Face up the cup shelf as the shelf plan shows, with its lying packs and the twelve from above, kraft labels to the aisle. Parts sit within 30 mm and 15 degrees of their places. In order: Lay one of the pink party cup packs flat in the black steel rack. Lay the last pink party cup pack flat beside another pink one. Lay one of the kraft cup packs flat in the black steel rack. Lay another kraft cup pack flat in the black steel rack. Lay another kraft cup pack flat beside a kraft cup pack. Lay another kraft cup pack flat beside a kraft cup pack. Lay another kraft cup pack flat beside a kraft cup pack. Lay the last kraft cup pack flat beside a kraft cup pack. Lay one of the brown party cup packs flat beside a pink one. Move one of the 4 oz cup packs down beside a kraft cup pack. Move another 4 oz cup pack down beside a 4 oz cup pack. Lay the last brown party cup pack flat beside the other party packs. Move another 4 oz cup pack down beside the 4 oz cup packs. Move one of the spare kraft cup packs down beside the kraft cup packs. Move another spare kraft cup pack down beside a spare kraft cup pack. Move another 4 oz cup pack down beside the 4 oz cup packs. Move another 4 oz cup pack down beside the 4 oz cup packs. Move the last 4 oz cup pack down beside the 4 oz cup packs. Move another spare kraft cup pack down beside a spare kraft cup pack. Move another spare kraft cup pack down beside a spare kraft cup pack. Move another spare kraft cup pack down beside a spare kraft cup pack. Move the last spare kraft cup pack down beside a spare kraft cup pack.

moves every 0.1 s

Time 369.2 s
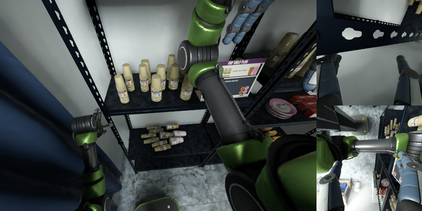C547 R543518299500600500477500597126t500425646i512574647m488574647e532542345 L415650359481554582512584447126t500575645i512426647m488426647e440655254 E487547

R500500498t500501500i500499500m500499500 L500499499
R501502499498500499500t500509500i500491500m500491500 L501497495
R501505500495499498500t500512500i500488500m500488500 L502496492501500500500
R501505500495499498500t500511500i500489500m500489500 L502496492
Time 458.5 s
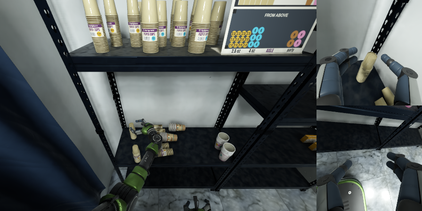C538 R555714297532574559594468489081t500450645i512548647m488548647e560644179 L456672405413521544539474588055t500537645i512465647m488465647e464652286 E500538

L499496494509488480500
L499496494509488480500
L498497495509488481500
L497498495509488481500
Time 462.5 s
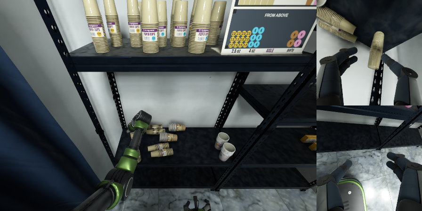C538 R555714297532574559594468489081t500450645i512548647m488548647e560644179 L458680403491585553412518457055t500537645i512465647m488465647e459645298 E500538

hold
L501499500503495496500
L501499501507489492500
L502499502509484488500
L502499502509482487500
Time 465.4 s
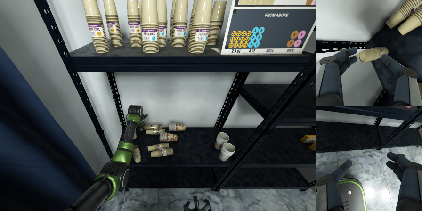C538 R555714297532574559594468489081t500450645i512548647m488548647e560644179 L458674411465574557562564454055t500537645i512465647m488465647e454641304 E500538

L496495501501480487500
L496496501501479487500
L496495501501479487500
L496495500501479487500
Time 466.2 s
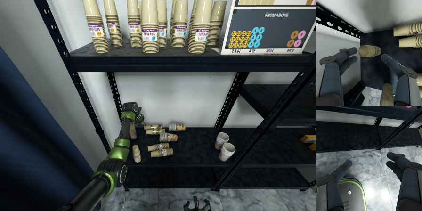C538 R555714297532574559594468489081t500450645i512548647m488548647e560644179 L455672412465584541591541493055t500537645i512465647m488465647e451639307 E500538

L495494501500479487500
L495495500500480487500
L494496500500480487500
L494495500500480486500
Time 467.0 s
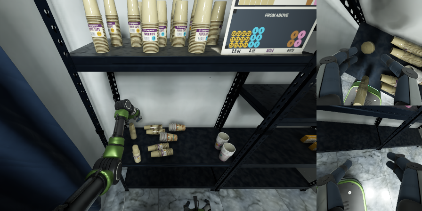C538 R555714297532574559594468489081t500450645i512548647m488548647e561644179 L452669412478594525592511538055t500537645i512465647m488465647e446638308 E500538

L493496501500484489500
L495497501500487491500
L497498500500492494500
L498498499500496497500
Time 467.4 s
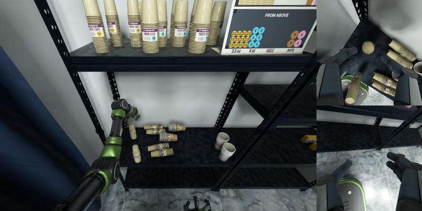C538 R555714297532574559594468489081t500450645i512548647m488548647e561644179 L450668413485597522585501552055t500537645i512465647m488465647e444638308 E500538

hold
hold
hold
L499508501
L498517502500499500500
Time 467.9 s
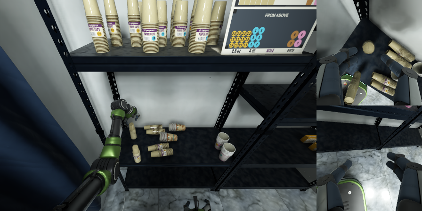C538 R555714297532574559594468489081t500450645i512548647m488548647e561644179 L450668413486597522585500553055t500537645i512465647m488465647e444638308 E500538

L497523503
L496524503
L496522504
L497519503501500500500t500496500i500504500m500504500
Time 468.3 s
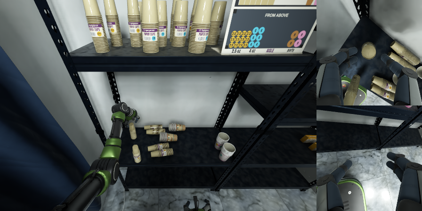C538 R555714297532574559594468489081t500450645i512548647m488548647e561644179 L449677414486597521584500554055t500537645i512465647m488465647e444638308 E500538

L498515503i500505500m500505500
L498511502t500495500
L499507501t500498500i500502500m500502500
Lt500493499i500505499m500506499
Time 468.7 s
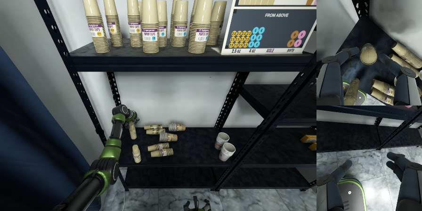C538 R555714297532574559594468489081t500450645i512548647m488548647e561644179 L448681415486597522584500554046t500532645i512469647m488469647e443638308 E500538

Lt500498500i500502500m500502500
Lt500494499i500506499m500506499
L500499499t500497501i500504501m500504501
Li500504500m500505500
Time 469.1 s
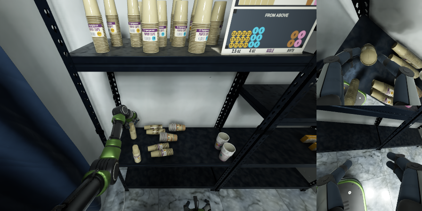C538 R555714297532574559594468489081t500450645i512548647m488548647e561644179 L448682415486597522584500554036t500527645i512474646m488474646e443638308 E500538

Lt500497501i500504501m500504501
Lt500501500i500505500m500500499
Lt500498500i500501500m500502500
Lt500492498i500505498m500506498
Lt500486496i500508497m500510497
Lt500488497i500508498m500509498
Lt500489497i500508498m500509498
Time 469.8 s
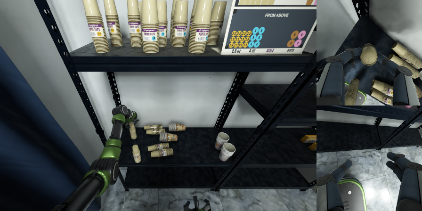C538 R555714297532574559594468489081t500450645i512548647m488548647e561644179 L448682415486597522584500554032t500525645i512476646m488476647e443638308 E500538

Lt500489497i500509498
Lm500510498
Lm500510497
Lt500488496
Li500510497m500510497
L501494499m500511497
L503484500500501501500t500488496
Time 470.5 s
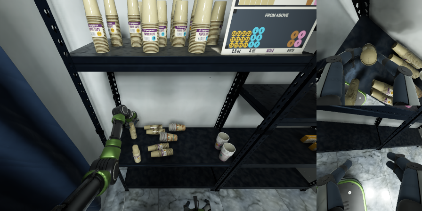C538 R555714297532574559594468489081t500450645i512548647m488548647e561644179 L448681415486597522584500554031t500525645i512476647m488476647e443638308 E500538

L507476500500505503500t500487496i500511497
L511474500500511505500
L513478500499516507500
L511485500499520508500m500512497
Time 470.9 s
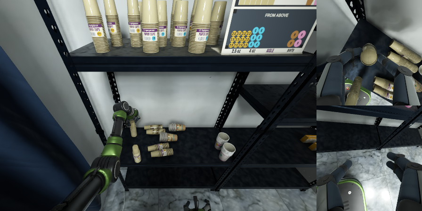C538 R555714297532574559594468489081t500450645i512548647m488548647e561644179 L451674415483596523589504545031t500524645i512476646m488477647e445636310 E500538

L508492500499522509500t500486496
L505497499499522508500i500512496m500512496
L504498500499522508500
L502500499499523507500
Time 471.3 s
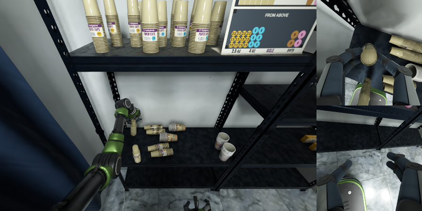C538 R555714297532574559594468489081t500450645i512548647m488548647e561644179 L453672416480594527597514521031t500525645i512476646m488477646e446633312 E500538

L502501499499523507500
L501501499499523507500
L501502499499523507500
L500502499498523507500
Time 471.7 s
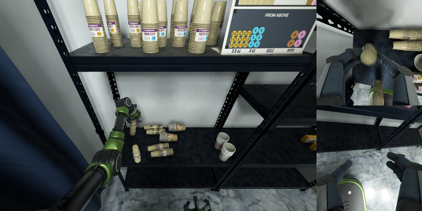C538 R555714297532574559594468489081t500450645i512548647m488548647e561644179 L454673416480593531597523495031t500525645i512476646m488477646e446631314 E500538

L500503499498523507500
L500501499499523506500
L500502499499523506500
L499502499499523506500
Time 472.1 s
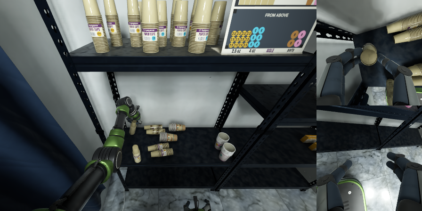C538 R555714297532574559594468489081t500450645i512548647m488548647e561644179 L454674416482592535590529468031t500525645i512476646m488477646e446628316 E500538

L498501499499523506500
L499501499499523506500
L499501499499523506500
L499501500499523506500
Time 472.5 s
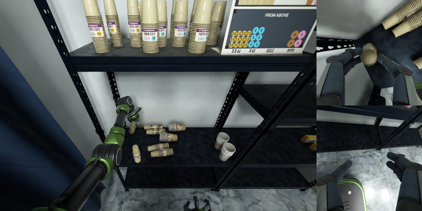C538 R555714297532574559594468489081t500450645i512548647m488548647e561644179 L453675416485591538578534448031t500525645i512476646m488477646e446626318 E500538

L499500500499523506500
L498500500499523506500
L498501500499523506500
L498500501499523506500
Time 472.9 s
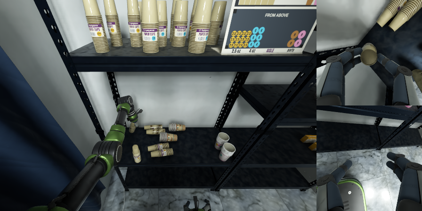C538 R555714297532574559594468489081t500450645i512548647m488548647e561644179 L453675416490591541556539427031t500525645i512476646m488477646e447622320 E500538

L498500501499523506500
L498500501499523505500
L497499501499523505500
L497500501498523505500
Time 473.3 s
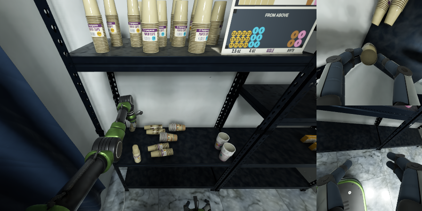C538 R555714297532574559594468489081t500450645i512548647m488548647e561644179 L452676417496591542532541414031t500525645i512476646m488477646e447619322 E500538

L496500500498523505500
L496499500498523505500
L496499498498523505500
L496498497498523505500
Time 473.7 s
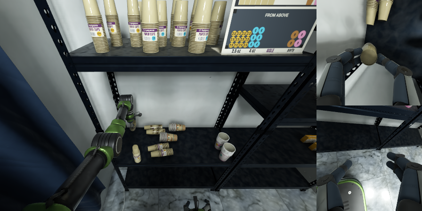C538 R555714297532574559594468489081t500450645i512548647m488548647e561644179 L451676417502592540505540408031t500525645i512476646m488477646e447614325 E500538

L495499496497523504500
L495498495497523504500
L494498495496523504500
L494498493496523505500
